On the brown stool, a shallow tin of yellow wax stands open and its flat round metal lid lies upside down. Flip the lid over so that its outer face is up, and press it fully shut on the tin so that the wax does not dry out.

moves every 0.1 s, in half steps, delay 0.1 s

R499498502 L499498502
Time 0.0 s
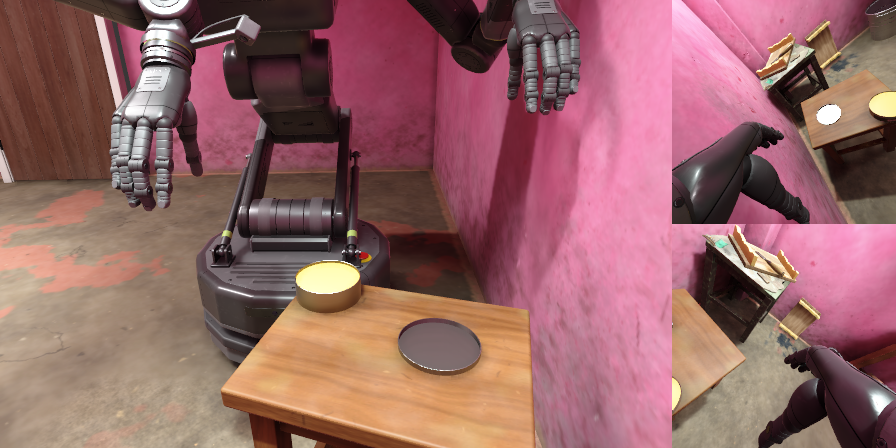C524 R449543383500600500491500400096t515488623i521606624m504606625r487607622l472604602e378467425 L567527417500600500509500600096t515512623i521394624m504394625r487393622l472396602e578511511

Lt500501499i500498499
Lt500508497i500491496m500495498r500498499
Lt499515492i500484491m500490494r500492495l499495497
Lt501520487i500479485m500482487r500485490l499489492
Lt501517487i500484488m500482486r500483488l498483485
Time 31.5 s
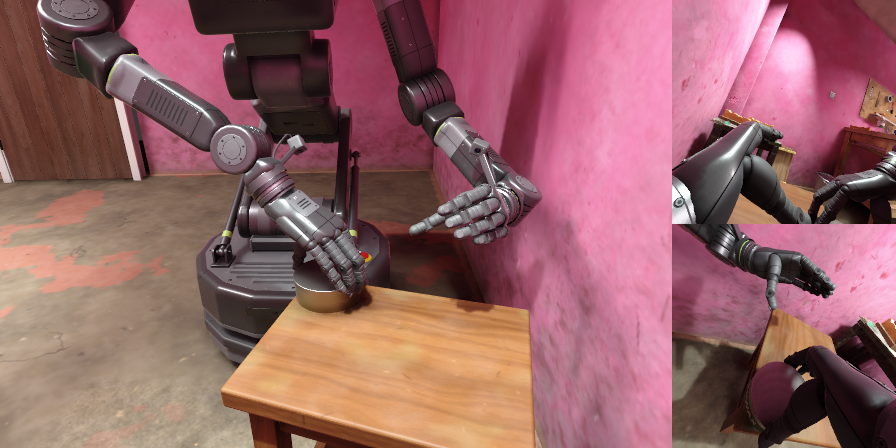C524 R493586398509599506584496446096t515488623i521605625m504604626r488600622l472599605e405499431 L530563390408521467483554582096t516517620i521392623m504389623r487389619l471391599e545535488

Rt500501500i500501500m500501500
Rt500499500r500501500l500501499
Rt500498499i500502499m500502499r500502500l500502499
Rt500498499i500503499m500503499r500503500l500503498
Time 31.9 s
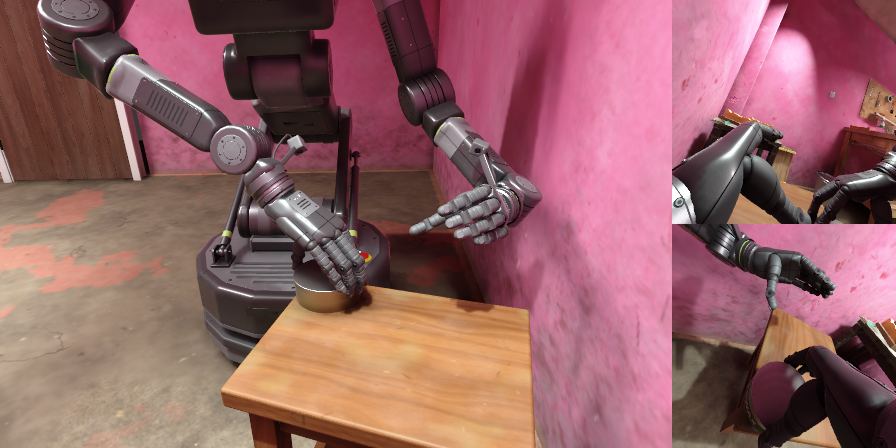C524 R493586398509599506584496445096t515486622i521605624m504605626r488600622l472600605e405499431 L530563390408521467483554582096t516517620i521392623m504389623r487389619l471391599e545535488

Rt500497498i500504498r500504500l500504498
Ri500505497m500503498l500502499
Ri500504497m500502499r500502500l500499500
Rt502500500i500506497l500499501
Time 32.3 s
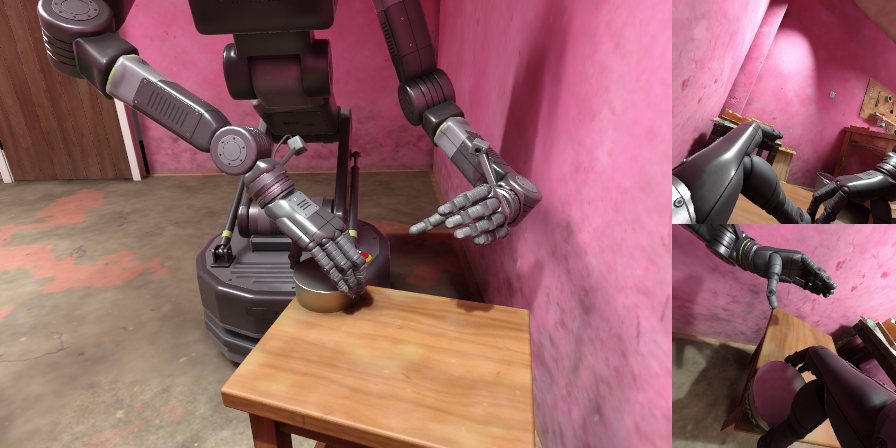C524 R493586398509599506584496445096t515484621i521607624m504608624r488604622l472603603e405499431 L530563390408521467483554582096t516517620i521392623m504389623r487389619l471391599e545535488

Ri500506496
Rt501500500i500504498
Rm500501499r500505498l500502498
Rr500506497l500504497
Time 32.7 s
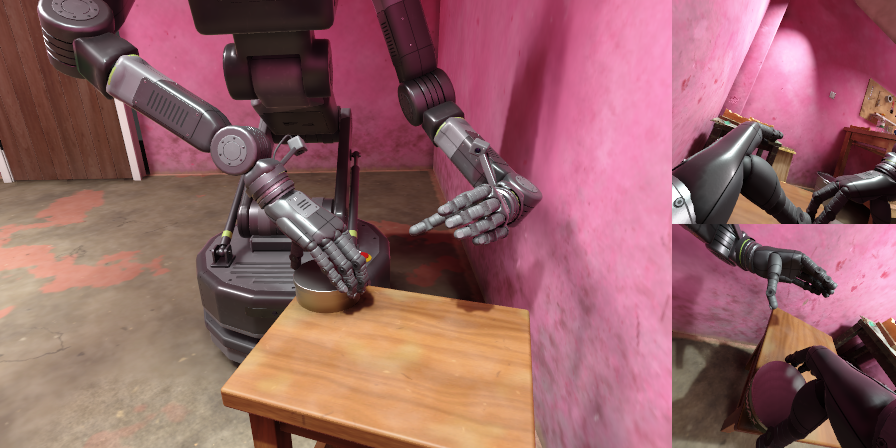C524 R493586398509599506584496445096t517484621i521608623m504609624r488605622l472603603e405499431 L530563390408521467483554582096t516517620i521392623m504389623r487389619l471391599e545535488

Ri500503498r500505498l501503498
hold
hold
Rl499503498 Li500496498
hold
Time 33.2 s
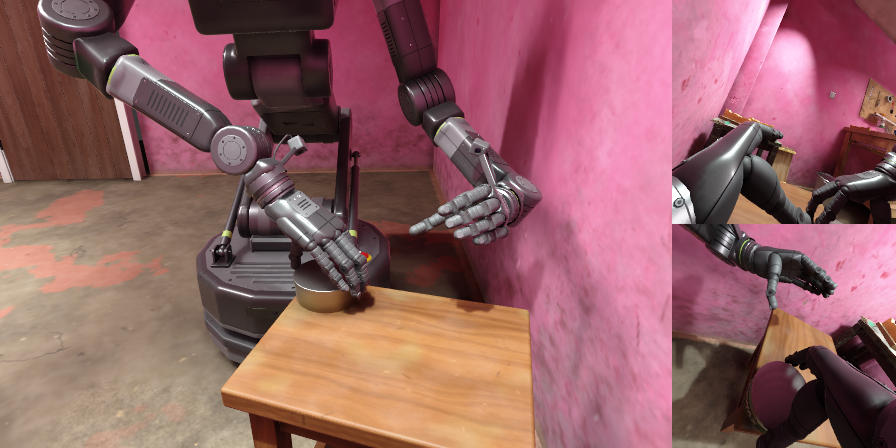C524 R493586398509599506584496446096t517484621i521607624m504610623r488611619l473604602e405499431 L530563390408521467483554582096t516517620i521392623m504389623r487389619l471391599e545535488

hold
Rt499500500
R499492502499500502500t498500500
R501480503497500510500
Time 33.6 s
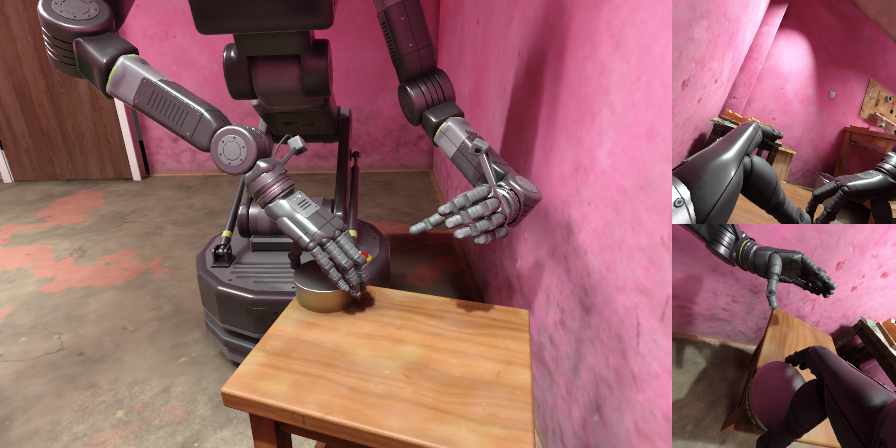C524 R493586398509599506584496446096t516484621i521607624m504610623r488611619l472604602e405499431 L530563390408521467483554582096t516517620i521392623m504389623r487389619l471391599e545535488

R502470501496500516500
R502468501495500520500
R502474501495500515500
hold
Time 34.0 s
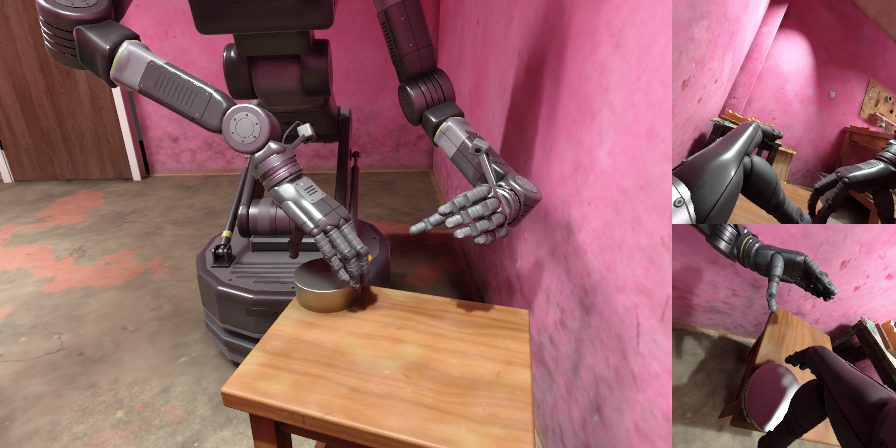C524 R493581398498600504584504445096t515484621i521607624m504610623r488611619l472604602e406496429 L530563390408521467483554582096t516517620i521392623m504389623r487389619l471391599e545535488

R499494502
Rm500501500
hold
R496498503t500502501i500496501m500498501r500497502l500497502
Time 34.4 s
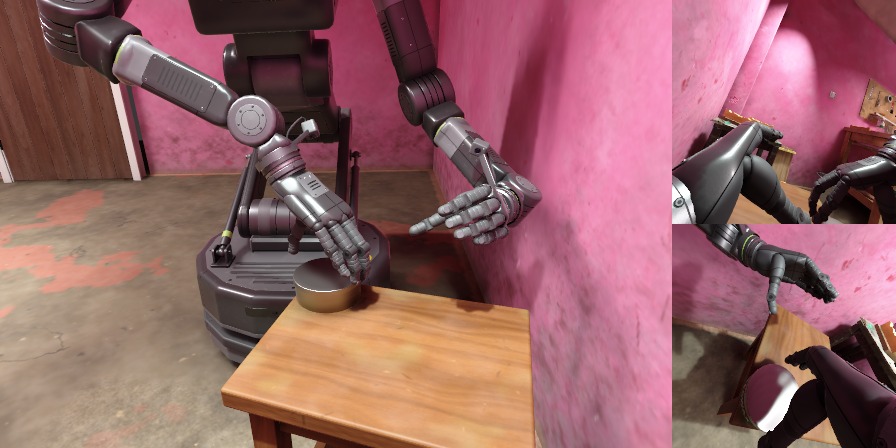C524 R493580398496600503584505445096t515484621i521607624m504611623r488611619l472605602e407494428 L530563390408521467483554582096t516517620i521392623m504389623r487389619l471391599e545535488

R480498513t500507504i500491502m500492503r500491502l500493504
R462498526499500502500t500511503i500488501m500488502r500487502l500491505
R452498534t500512502m500489501r500489501l500496502
R455498531t500507501i501500498m500494500l500497501
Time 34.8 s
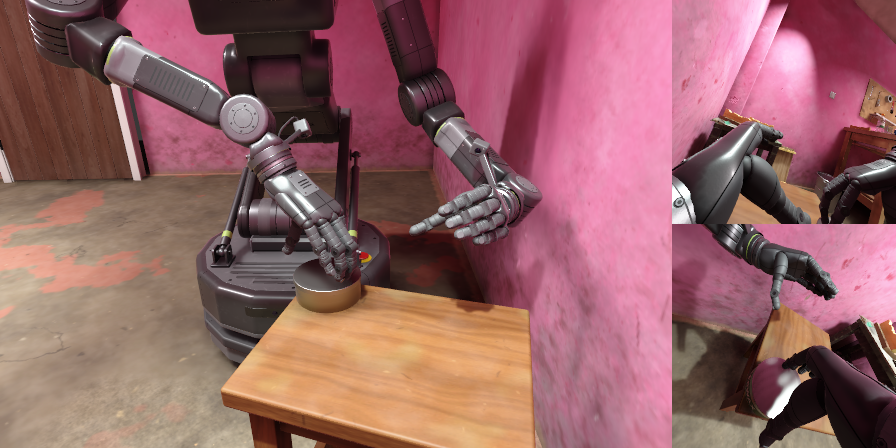C524 R489580401496600502584505445091t515491623i520593627m504601625r488600622l472597606e403495428 L530563390408521467483554582096t516517620i521392623m504389623r487389619l471391599e545535488

R472502520i501501499m500494500r500495500
R488508510
R496512503t500501499i500499500
R496514503t501500500
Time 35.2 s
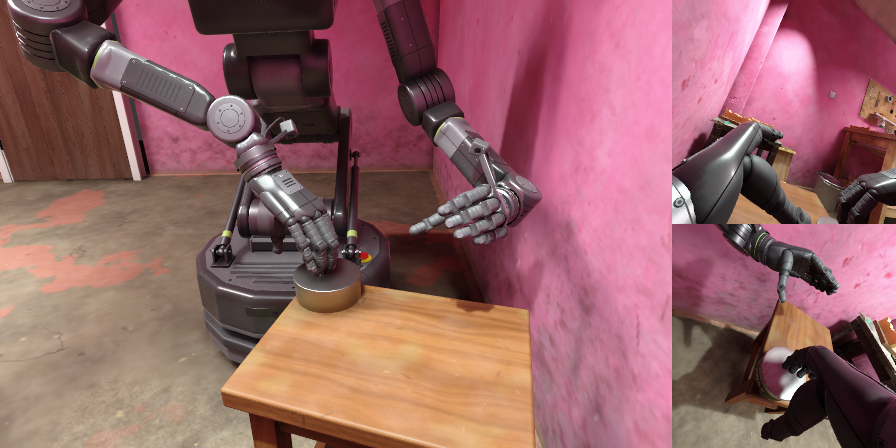C524 R484581405496600502584505445082t515497624i521594625m504594625r488594622l472595607e396496430 L530563390408521467483554582096t516517620i521392623m504389623r487389619l471391599e545535488

R496514504t500508501i500496500m500498500
R495520506t500515502i500492501m500496501
R493524505t500519501i500490501m500495501
R490528506t500496499i500501500m500502501l500498501
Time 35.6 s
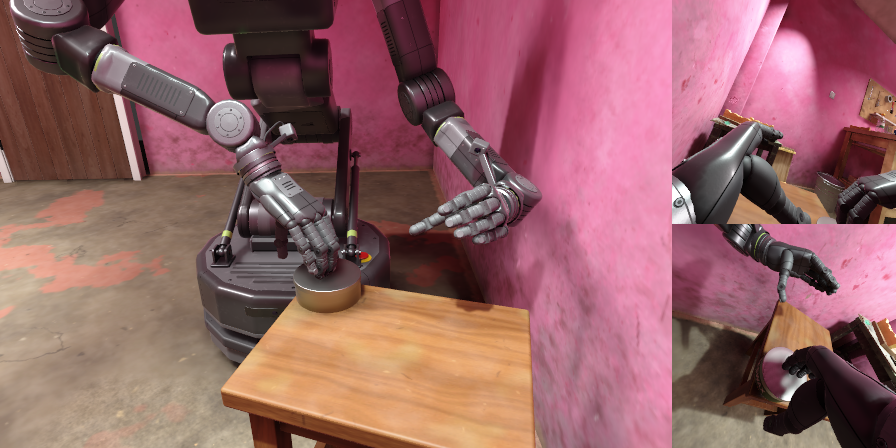C524 R484582404498600501584502446069t515507626i521592625m504591624r488594622l472595607e396497431 L530563390408521467483554582096t516517620i521392623m504389623r487389619l471391599e545535488

R487530507
R487532509505500507500i500503500l500499501
Ri500502500m500503502l500501500
R489528508i500502500m500503502
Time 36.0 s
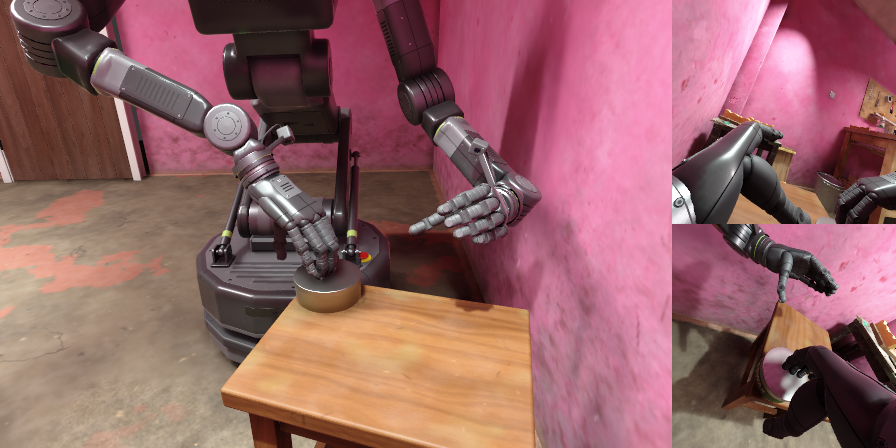C524 R484583404500600500584500446076t515501625i521593625m504592624r488594622l472594608e395498432 L529563390408521467483554582096t516517620i521392623m504389623r487389619l471391599e545535488

R493518505
R494506504
R496492503i501502501m500503503
R499482502i500501501
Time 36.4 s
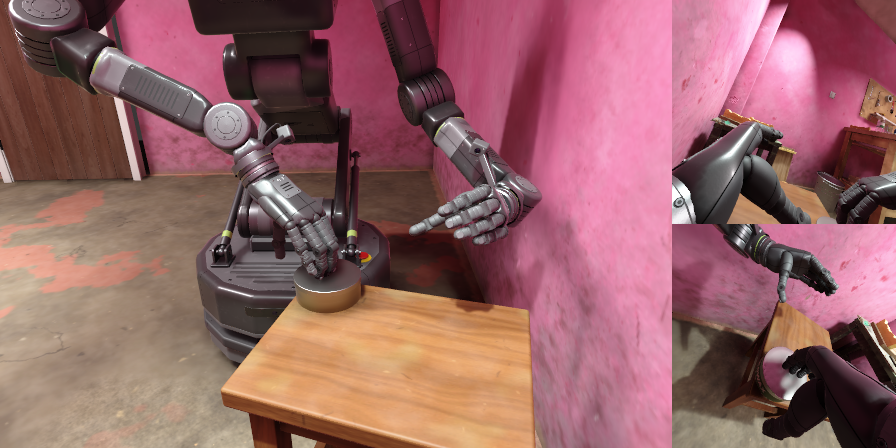C524 R484582405499600501584502446078t515500624i521594625m504593625r488594622l472594607e395498431 L530563390408521467483554582096t516517620i521392623m504389623r487389619l471391599e545535488

R500482500i500499500
Rm500499500 L499496502498500499500
Rm500498499
hold
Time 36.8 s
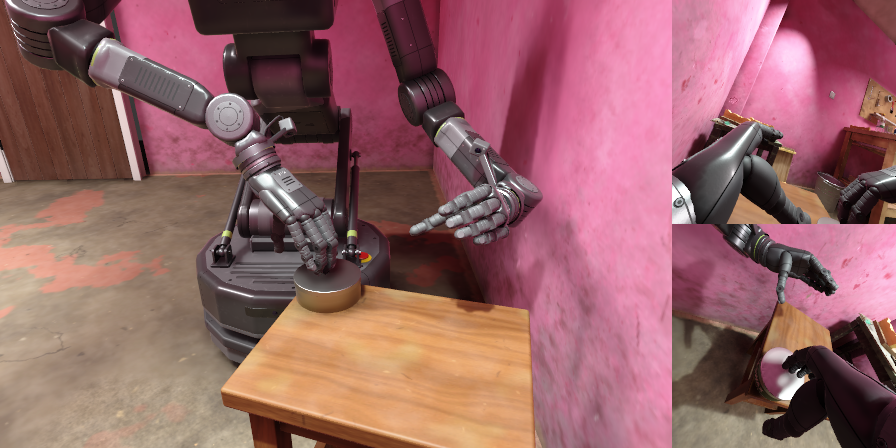C524 R484580405496600503584505446079t515500624i521594625m504595627r488594622l472594607e396495429 L530563390408521467483555582096t516517620i521392623m504389623r487389619l471391599e545535488

Rm500499499
R499486502t500493500i500506500m500506499r500507500l500506497
R499464502t500488499i500508500m500512500r500509500l500508496
R492434507t500487498i500512498m500513499r500511499l501507496
R479410514r500509499
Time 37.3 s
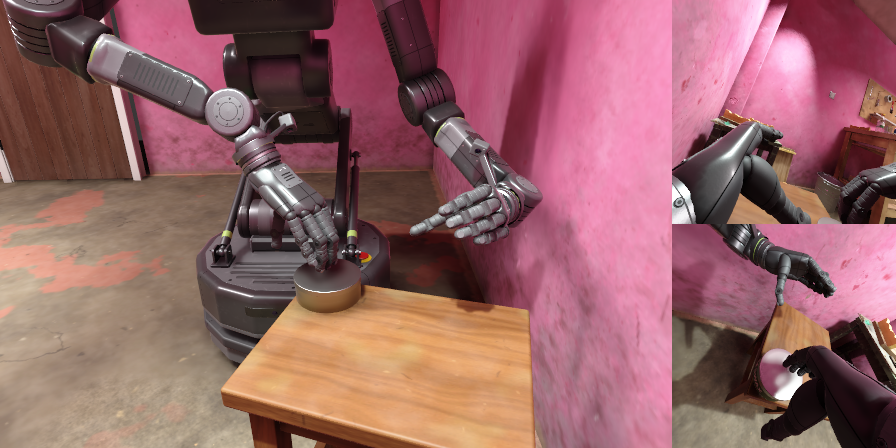C524 R484577405496600503584505446092t515493624i521600625m504600626r488600622l472598606e395493429 L530563389408521467483555582096t516517620i521392623m504389623r487389619l471391599e545535488

R467408522l500504498 Li500496498
R461424525l499505497
R463450524l499504498
R471466519l499504498
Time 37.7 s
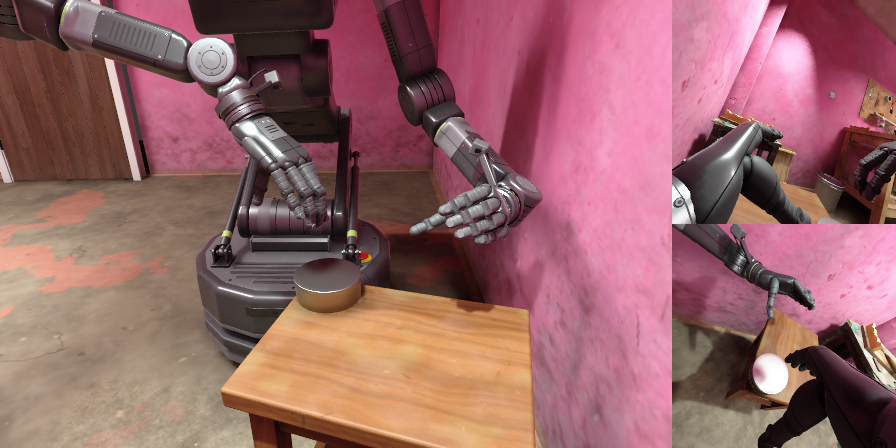C524 R478561408496600503584505446096t515486622i521607624m504608625r488609621l473602603e386484427 L530563390408521467483555582096t516517620i521392623m504389623r487389619l471391599e545535488

R482482513
Rl499503498
hold
hold
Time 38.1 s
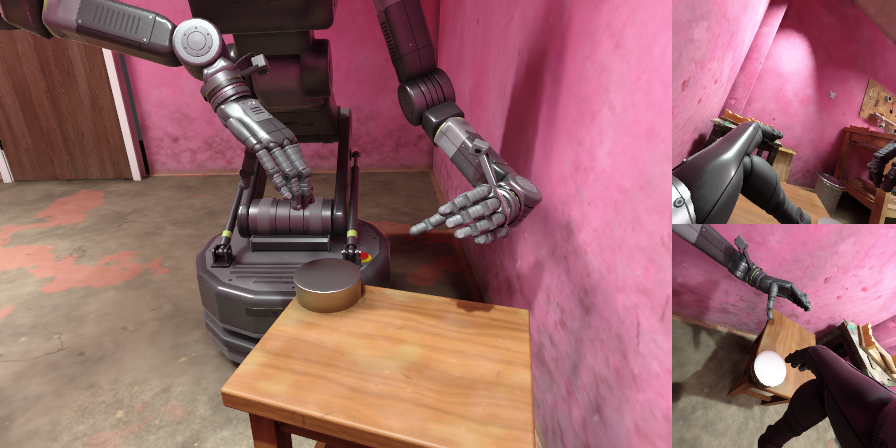C524 R474556411496600503584505446096t515485622i521607623m504608625r488609621l472605602e381481428 L530563390408521467483555582096t516517620i521392623m504389623r487389619l471391599e545535488

R499498502
L497496501
hold
hold
L499498502
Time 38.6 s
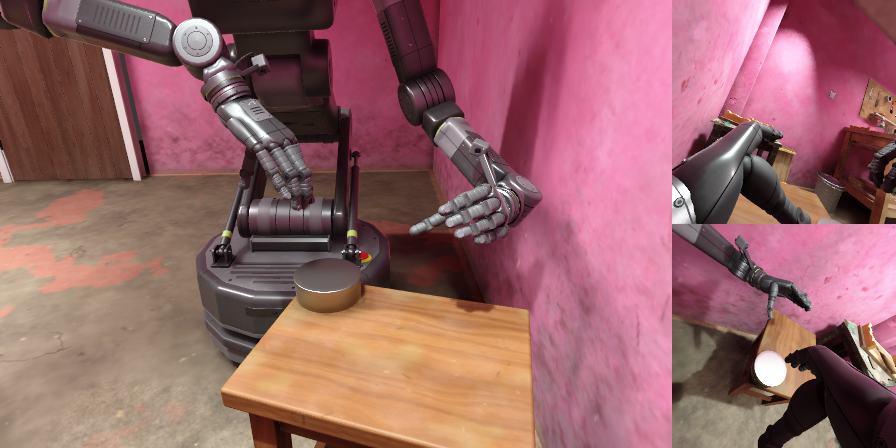C524 R474556411496600503584505446096t515485622i521607623m504608625r488609621l472604602e381481428 L530563389408521467483555582096t516517620i521392623m504389623r487389619l471391599e545535488

hold
hold
hold
hold
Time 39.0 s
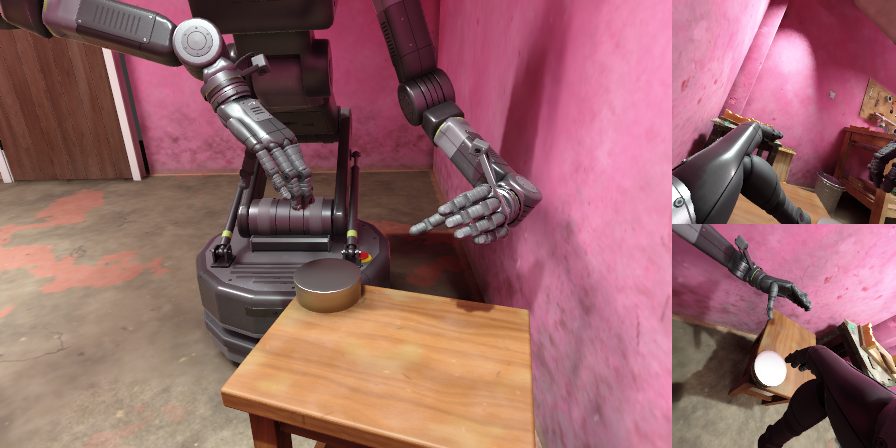C524 R474556411496600503584505446096t515485622i521607623m504608625r488609621l472604602e381481428 L530563389408521467483555582096t516517620i521392623m504389623r487389619l471391599e545535488

hold
hold
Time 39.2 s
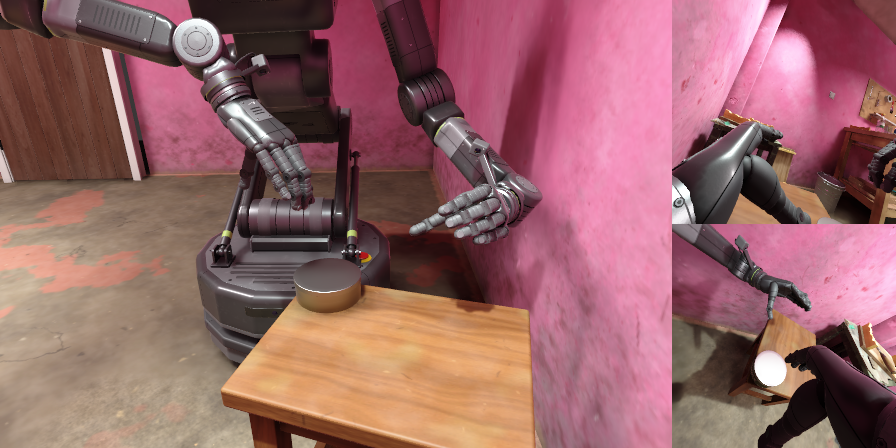C524 R474556411496600503584505446096t515485622i521607623m504608625r488609621l472604602e381481428 L530563389408521467483555582096t516517620i521392623m504389623r487389619l471391599e545535488

hold
hold
hold
hold
hold
hold
hold
hold
hold
hold
hold
hold
hold
hold
hold
hold
hold
hold
hold
hold
hold
hold
hold
hold
hold
hold
hold
hold
hold
hold
hold
hold
hold
hold
hold
hold
hold
hold
hold
hold
hold
hold
hold
hold
hold
hold
hold
hold
Li500497498
Li500497498
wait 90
done
